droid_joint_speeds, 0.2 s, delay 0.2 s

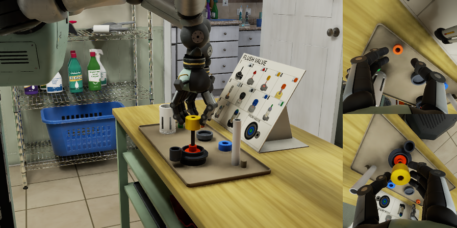R joints 105 4 -111 97 -68 12 37, 471 39 138, 0 2 -100, -82 57 1, 41, tips 0 -29 145, 23 27 147, 0 30 147, -23 27 147. L joints 101 45 -125 90 -62 7 -91, 555 331 58, 1 0 -100, 71 -71 1, 50, tips 0 35 145, 23 -33 146, 0 -33 147, -23 -102 129. Torso joints 668. Base. Camera 269 -998 469, 13 95 -29, 99 -13 -1

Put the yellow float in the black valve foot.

[-0.20, -0.05, -0.12, -0.10, 0.11, -0.17, -0.05, 0.79, 0.000, 0.000, 0.000, 0.000, 0.000, 0.000, 0.000, 0.000, 0.000, 0.000, 0.000, 0.000, 0.00, 0.00, 0.00, 0.00, 0.00, 0.00, 0.00, 0.61, 0.000, 0.000, 0.000, 0.000, 0.000, 0.000, 0.000, 0.000, 0.000, 0.000, 0.000, 0.000, 0.000, 0.000, 0.000, 0.00]
